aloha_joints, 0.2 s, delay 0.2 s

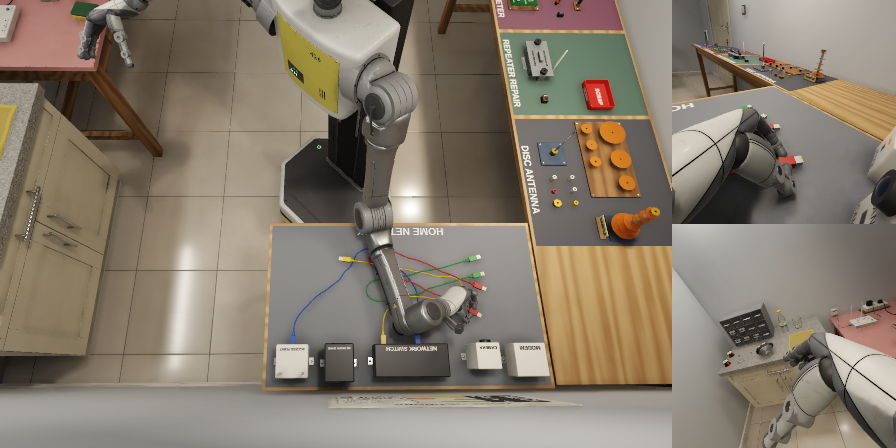R joints -35 109 60 134 -112 70 -40, 492 -337 435, 65 42 -63, 48 -87 -8, 104, tips 9 -10 133, 25 112 135, 7 113 135, -11 113 131. L joints 18 14 65 75 -63 -97 145, 187 764 6, -20 63 -75, 95 30 0, 1, tips 18 -38 122, 19 -63 124, 7 -47 76, -11 -44 68. Torso joints 731. Base. Camera 614 568 1277, -25 -22 -94, -71 71 2
[0.306, 0.245, 1.137, 1.306, -1.097, -1.695, 2.530, 0.01, 0.018, -0.038, 0.122, 0.019, -0.063, 0.124, 0.007, -0.047, 0.076, -0.011, -0.044, 0.068, -0.617, 1.897, 1.050, 2.347, -1.961, 1.222, -0.704, 1.00, 0.009, -0.010, 0.133, 0.025, 0.112, 0.135, 0.007, 0.113, 0.135, -0.011, 0.113, 0.131, 0.731, 0.000, 0.000, 0.000]

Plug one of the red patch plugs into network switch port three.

[0.308, 0.244, 1.136, 1.321, -1.101, -1.703, 2.517, 0.00, 0.018, -0.050, 0.118, 0.021, -0.051, 0.118, 0.007, -0.047, 0.070, -0.011, -0.045, 0.063, -0.617, 1.897, 1.050, 2.347, -1.962, 1.222, -0.705, 1.00, 0.009, -0.010, 0.133, 0.025, 0.112, 0.135, 0.007, 0.113, 0.135, -0.011, 0.113, 0.131, 0.731, 0.000, 0.000, 0.000]
